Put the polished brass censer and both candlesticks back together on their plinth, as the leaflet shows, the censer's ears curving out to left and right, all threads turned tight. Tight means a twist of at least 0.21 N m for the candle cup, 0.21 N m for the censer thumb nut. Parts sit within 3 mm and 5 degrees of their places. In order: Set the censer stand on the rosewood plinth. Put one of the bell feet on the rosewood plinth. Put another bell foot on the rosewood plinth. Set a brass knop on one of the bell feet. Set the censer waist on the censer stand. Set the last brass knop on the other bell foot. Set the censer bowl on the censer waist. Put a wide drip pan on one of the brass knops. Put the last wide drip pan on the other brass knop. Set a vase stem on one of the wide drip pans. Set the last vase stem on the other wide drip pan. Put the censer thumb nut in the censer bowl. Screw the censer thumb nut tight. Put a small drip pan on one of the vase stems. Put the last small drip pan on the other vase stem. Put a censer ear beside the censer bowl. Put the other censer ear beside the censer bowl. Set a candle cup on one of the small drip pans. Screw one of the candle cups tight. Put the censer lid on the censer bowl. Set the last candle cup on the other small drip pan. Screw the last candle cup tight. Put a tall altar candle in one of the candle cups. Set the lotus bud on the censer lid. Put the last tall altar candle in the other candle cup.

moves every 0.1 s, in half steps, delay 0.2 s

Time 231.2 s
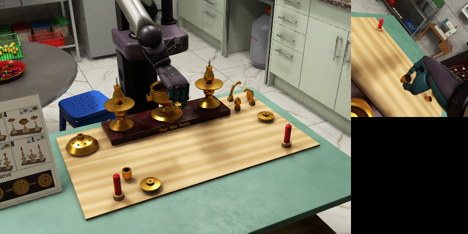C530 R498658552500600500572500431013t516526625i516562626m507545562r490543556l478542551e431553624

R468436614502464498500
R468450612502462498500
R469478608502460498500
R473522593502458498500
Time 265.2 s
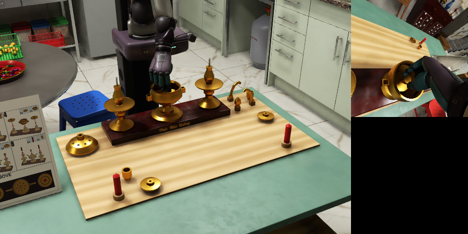C530 R488666586500600500485500401006t503530625i527556627m507544570r490542562l478541556e472534647

Rt514514496i494487494
hold
Rt511516496i496486495
Rt510517495
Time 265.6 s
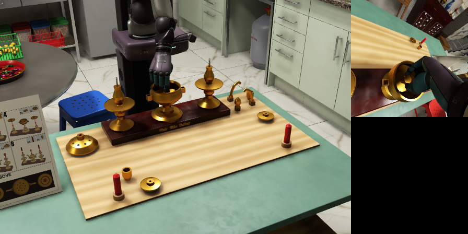C530 R488666586500600500485500401011t510526625i520561627m507544570r490542562l478541556e472535646

Rt503499500i496501500
Rt501496500i499504500
Rt499495500i500504500
Rt495497499i505502499
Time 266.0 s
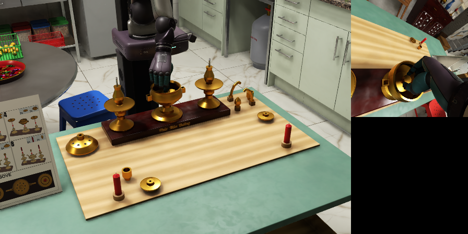C530 R488666586500600500485500401015t515524625i515564627m507544570r490542562l478541556e472535646

R498500502t489501500i510499500
Rt485506500i514495500
Rt486508500i512493500
Rt495510499i506491499
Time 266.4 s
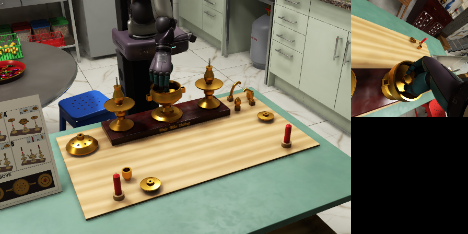C530 R488667586500600500485500401016t505523625i525564627m507544570r490542562l478541556e472535646

Rt505512499i497488498
Rt512515499i492485496
Rt514510500
Ri493489496
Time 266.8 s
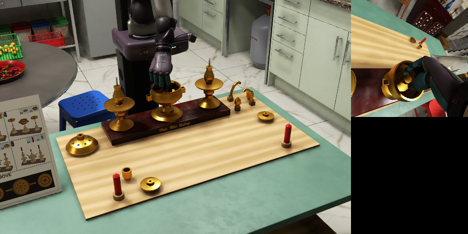C530 R488667587500600500485500401003t500532625i529555626m507544570r490542562l478541556e472535646

Rt513509499
Rt514510498i493489495
Rt514512497i493489495
Rt514513496i493488494
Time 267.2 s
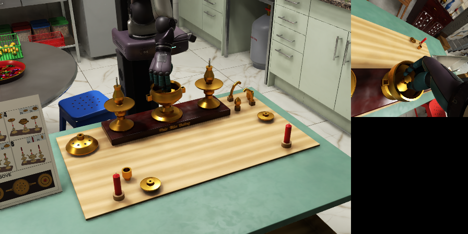C530 R488666586500600500485500401005t503530625i527556627m507544570r490542562l478541556e472535646

Rt513514495i494487494
Rt513516495i496486494
Ri498485495
Rt503500500i497501500
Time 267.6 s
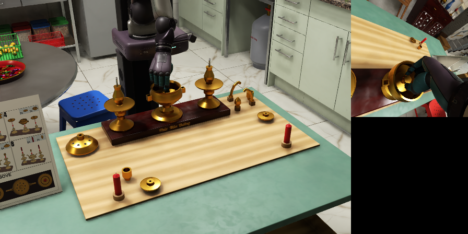C530 R488667586500600500485500401012t512526625i518561627m507544570r490542562l478541556e472535646

Rt501497500i498503500
Rt500495500i499504500
Rt497496500i502503500
Rt492499500i508500500
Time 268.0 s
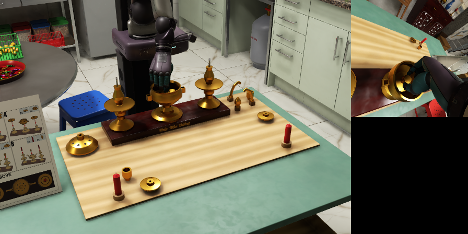C530 R488667586500600500485500401016t515523625i516565627m507544570r490542562l478541556e472535646

Rt486504500i513496500
Rt485508500i514493500
Rt491509499i508492499
Rt501511499i500489498
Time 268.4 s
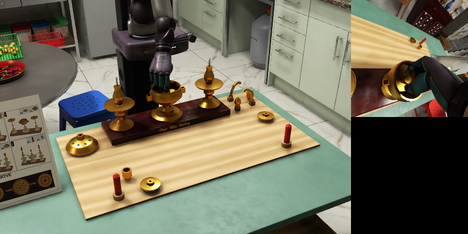C530 R488667586500600500485500401014t502524625i528563627m507544570r490542562l478541556e472535646

Rt510514499i493486496
Rt512514498i491485495
Rt513509500i493489497
Rt514509499i494490496
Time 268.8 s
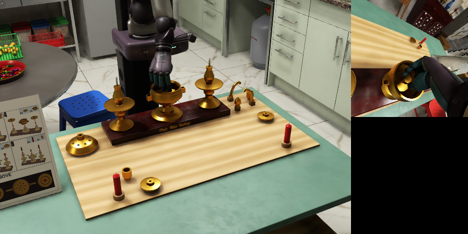C530 R488667587500600500485500401003t501532625i529555626m507544570r490542562l478541556e472535646

Ri494489495
Rt514511497i493489494
Rt514513497
Rt514514496i494488495
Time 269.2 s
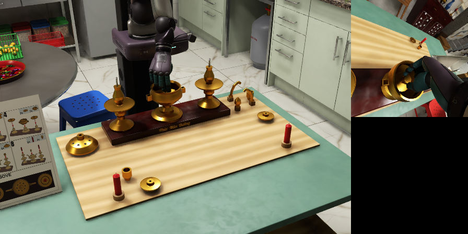C530 R488666586500600500485500401007t504528625i526557626m507544570r490542562l478541556e472535646

Ri495486495
Rt512516495
hold
Rt502499499i497502499
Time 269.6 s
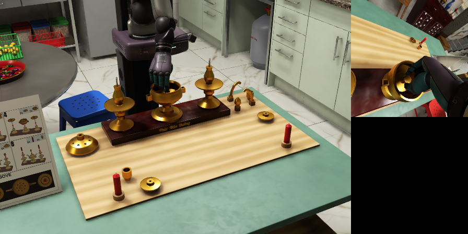C530 R488666586500600500485500401012t512526625i518562627m507544570r490542562l478541556e472535646

Rt500496500i498505500
Rt499495500i500504500
Rt494497500i505502500
Rt488502500i511498500
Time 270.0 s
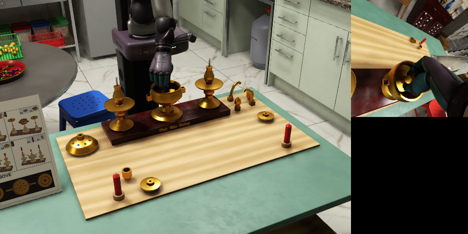C530 R488667586500600500485500401017t515523625i516566627m507544570r490542562l478541556e472535646

Rt485506500i514494500
Rt488509500i511492500
Rt497510500i504491499
Rt506513499i495487497
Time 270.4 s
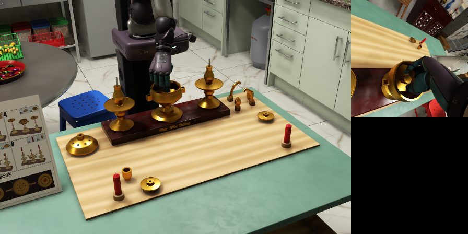C530 R488667586500600500485500401013t502525625i528563627m507544570r490542562l478541556e472535646

Rt512515498i492484495
Rt514510499i493489496
hold
Rt514510499i493490496
